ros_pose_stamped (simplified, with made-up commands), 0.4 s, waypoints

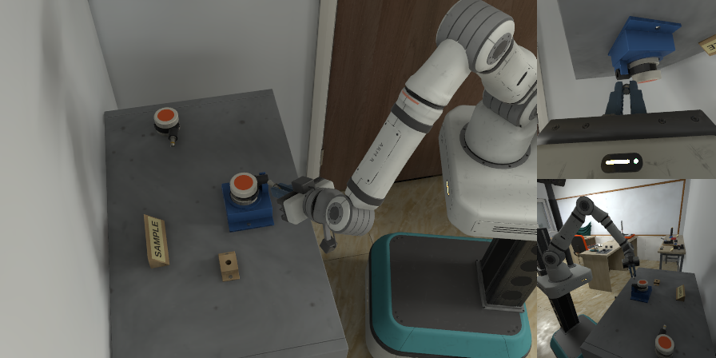R 559 236 100, 62 -60 -51, 73 67 10, 9. Base. Camera 509 1001 1094, 6 -62 -78, -100 -9 0
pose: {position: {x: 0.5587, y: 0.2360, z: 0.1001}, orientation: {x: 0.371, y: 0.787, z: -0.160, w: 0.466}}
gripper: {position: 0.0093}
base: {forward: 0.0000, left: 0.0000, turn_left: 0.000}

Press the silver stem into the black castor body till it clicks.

pose: {position: {x: 0.5339, y: 0.1961, z: 0.0965}, orientation: {x: 0.086, y: 0.814, z: -0.191, w: 0.541}}
gripper: {position: 0.0000}
